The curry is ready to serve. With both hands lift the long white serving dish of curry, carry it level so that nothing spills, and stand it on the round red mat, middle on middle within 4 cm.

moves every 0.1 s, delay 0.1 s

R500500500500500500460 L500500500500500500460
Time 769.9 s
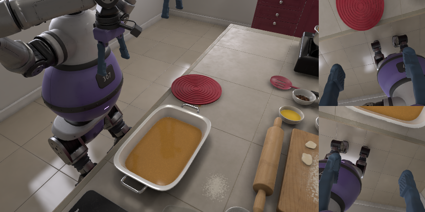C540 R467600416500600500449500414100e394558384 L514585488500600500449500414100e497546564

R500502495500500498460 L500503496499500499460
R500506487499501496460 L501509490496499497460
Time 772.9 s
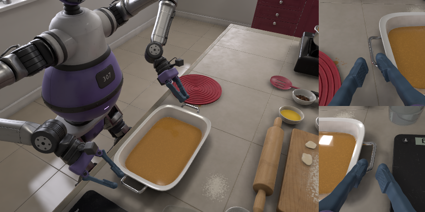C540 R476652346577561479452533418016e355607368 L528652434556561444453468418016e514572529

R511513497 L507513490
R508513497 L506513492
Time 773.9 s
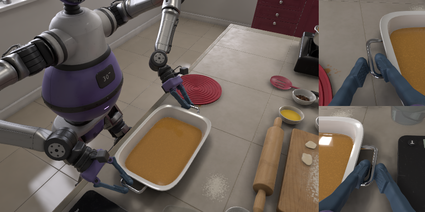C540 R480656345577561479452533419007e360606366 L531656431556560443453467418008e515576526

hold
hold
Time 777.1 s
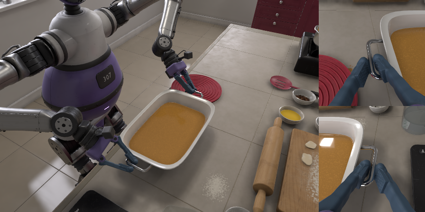C540 R484645356577561479452533419007e361604366 L535645442555561444452468418007e517570540

R513494536 L513494536e512511542
R515495541500498500500 L516496540e513518549
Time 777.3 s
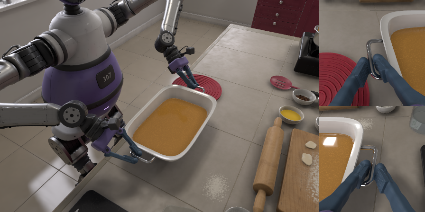C540 R487644363577561479452533419007e364602366 L538644449555561444452468418007e519571547

R516496545 L517497544e510521554
R518497548 L518496547e506524559
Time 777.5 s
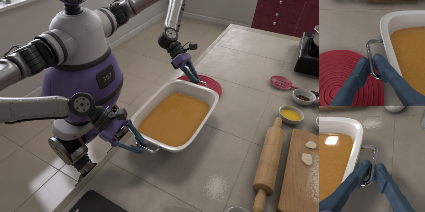C540 R491644372576561479452533419007e370600365 L541644458555561443452468418007e521575558

R518497550 L519496550e501529563
R519497551 L520497550e494529562
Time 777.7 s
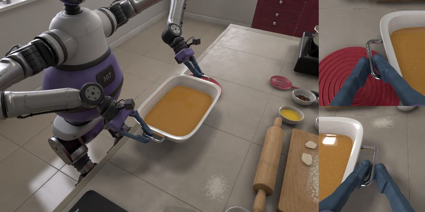C540 R495644383576561479452533419007e377598365 L546644469555561444452468418007e523580572

R519496551 L520497550e488530559
R519497550 L519497550e482527556
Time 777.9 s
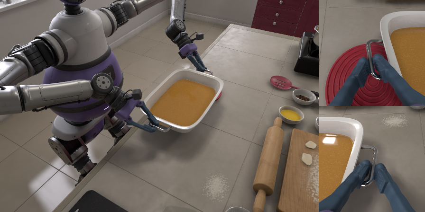C540 R500644394576561479452533419007e387595365 L550644480555561443452468418007e521586586

R518498548 L518498548e479529550
R516501545e547501513 L517500545e476527543
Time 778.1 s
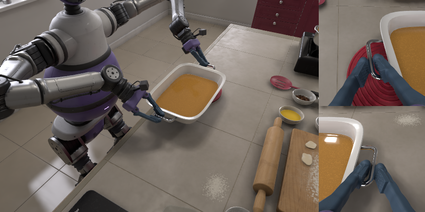C540 R505645408576561479452533419007e403592368 L556645494555561444452468418007e515596604

R515503542e544504515 L516502542e476521535
R513504537e539500517 L514503537e477520529
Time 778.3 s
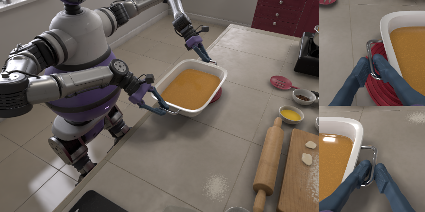C540 R508646415576561479452533419007e409593370 L559646502555561443452468418007e512599608

R512504533 L512504533e480520524
R510505529 L510505529
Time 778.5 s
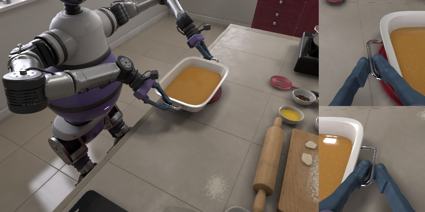C540 R511647423576561479452533419007e418593374 L562647509555561443452468418007e507603615

R508505525 L509505525
R506506521 L507505520
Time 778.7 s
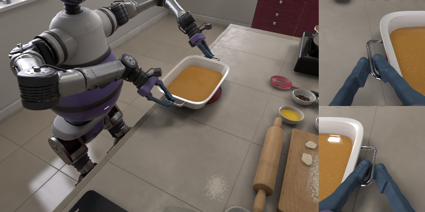C540 R514649429577561480452533419007e424593377 L564649516555561443452467418007e503607619

R505506517 L505505517
R503506512 L503505513
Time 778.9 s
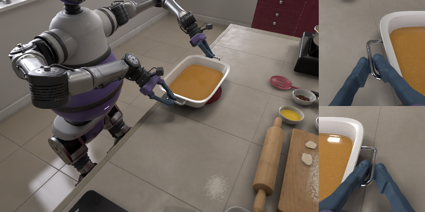C540 R515651434576561480452533419007e429595380 L566651520555561443452468418007e500609622

R501506508 L501505508
R499505505 L500504504
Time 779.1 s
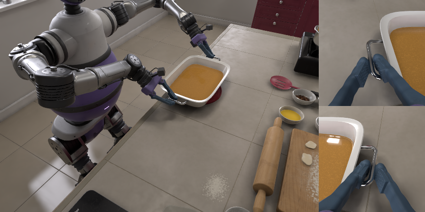C540 R516653436577561480452533418007e432596382 L567653522555561443452468418007e498610623

R498503502 L499502502
R498502502 L499502502
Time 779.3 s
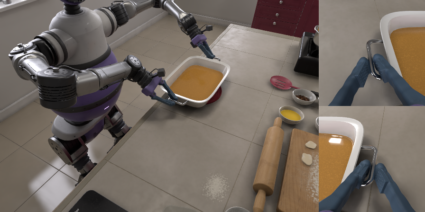C540 R516654437577560480453533418007e433597383 L567654523556561443452468418007e498611624

hold
hold
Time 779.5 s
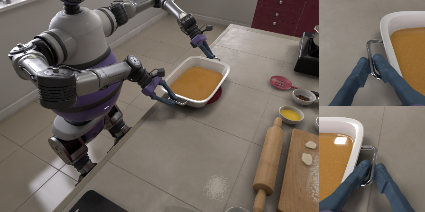C540 R516654437577560480453533418007e433597383 L567654523556560443452467419007e498611624

R499504501500500501512 L499504501500500500512
R499503501 L499503501
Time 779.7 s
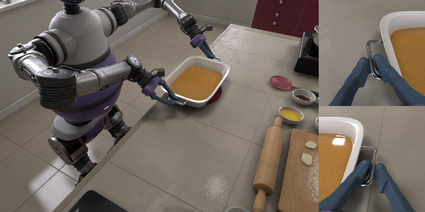C540 R516654437577560480453533418007e433597383 L567654523556560443452467419007e498611624

R499502501 L499502501501500501500
R500500501
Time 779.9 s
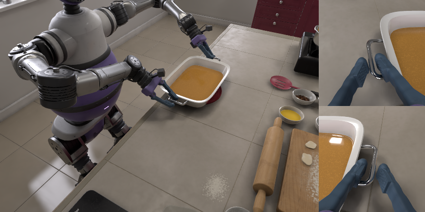C540 R516654437577561480453533418019e434597383 L567654523556560443452467419019e498611624

R500499500 L500498500
R499497500 L500497501
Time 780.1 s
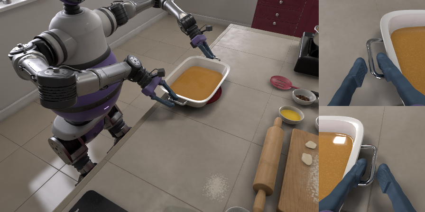C540 R516654437577561480453533418018e434597383 L567654523556561443452468418019e498611624

R495493500 L498493504
R491488501 L495487508
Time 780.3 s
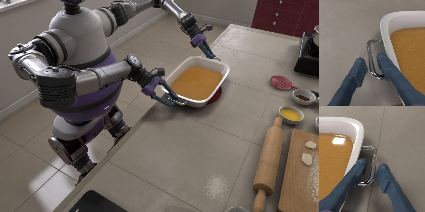C540 R516653437577561480453533418019e433597383 L567653523555561443452468418019e497611624

R484479503 L490479513
R478472504 L486473517
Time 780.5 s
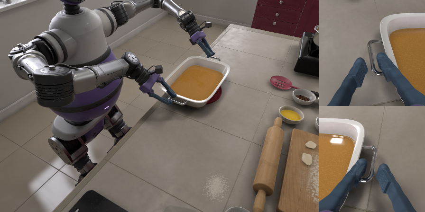C540 R513650437577561480453533418019e432595382 L565650526555561443452468418019e495612625

R475469507 L482469518
R475470509 L481470517
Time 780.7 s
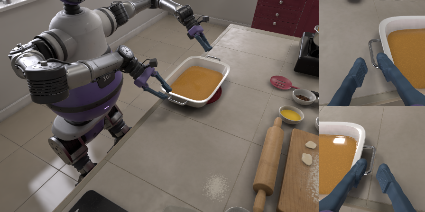C540 R508643438577561480453533418019e429592381 L562643530556561443452468418019e491614628

R480476508 L484476514e485514507
R486483506 L488483510
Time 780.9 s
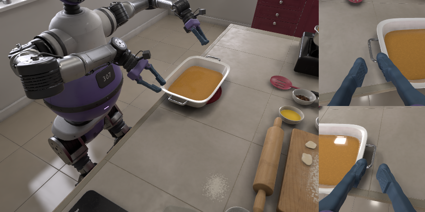C540 R503637440577561480453533418019e427587381 L557637533556561443452468418019e486617631

R494491503 L494492505
hold
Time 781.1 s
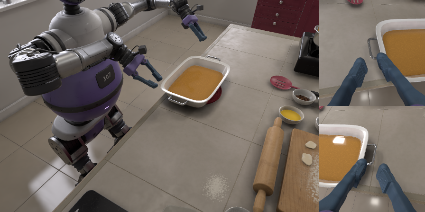C540 R500634441577561480453533418019e425585381 L555634535556561443452468418019e484620632

hold
R500500500
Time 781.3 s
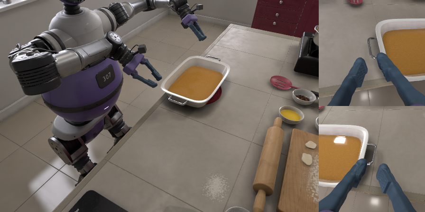C540 R500634441577561480453533418019e425584381 L555634535555561443452468418019e483620632

hold
hold
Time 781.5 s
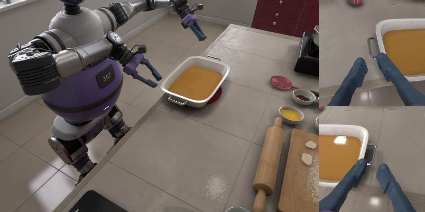C540 R500634441577561480453533418019e425584381 L555634535555561443452468418019e483620632

L501500499
hold
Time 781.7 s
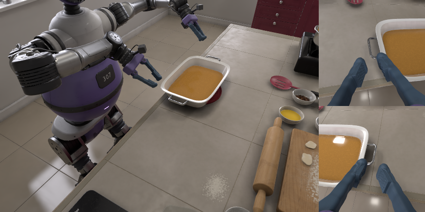C540 R500634441577561480452533418019e425584381 L555634535555561443452468418019e483620632

hold
hold
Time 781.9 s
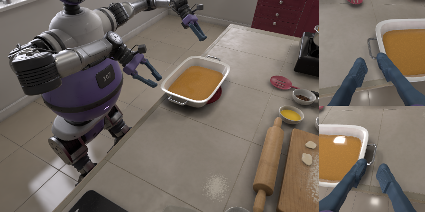C540 R500634441577561480452533418019e425584381 L555634535555561443452468418019e484620632

hold
hold
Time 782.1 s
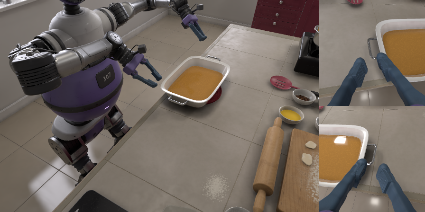C540 R500634441577561480452533418019e425584381 L555634535555561443452468418019e484620632

hold
hold
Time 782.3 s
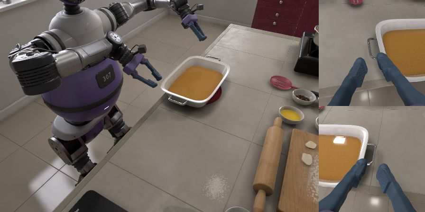C540 R500634441577561480452533418019e425584381 L555634535555561443452468418019e484620632

hold
hold
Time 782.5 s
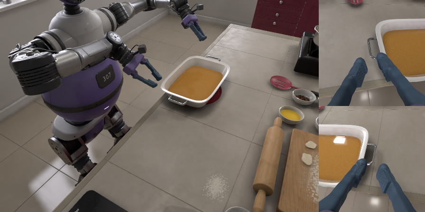C540 R500634441577561480452533418019e425584381 L555634535555561443452468418019e484620632

hold
hold
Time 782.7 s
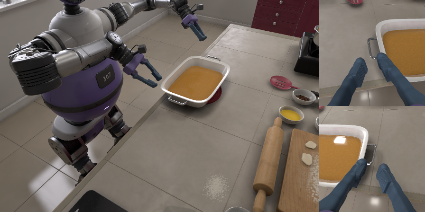C540 R500634441577561480452533418019e425584381 L555634535555561443452468418019e484620632

hold
hold
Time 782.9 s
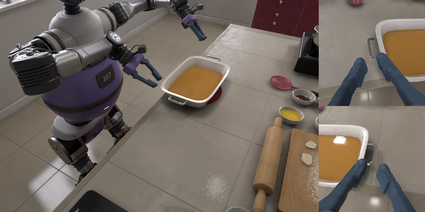C540 R500634441577561480452533418019e425584381 L555634535555561443452468418019e484620632

hold
hold
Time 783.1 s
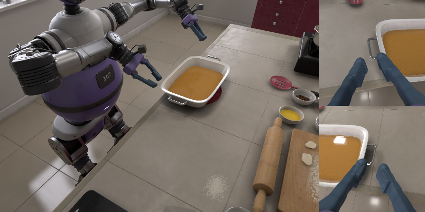C540 R500634441577561480452533418019e425584381 L555634535555561443452468418019e484620632

done
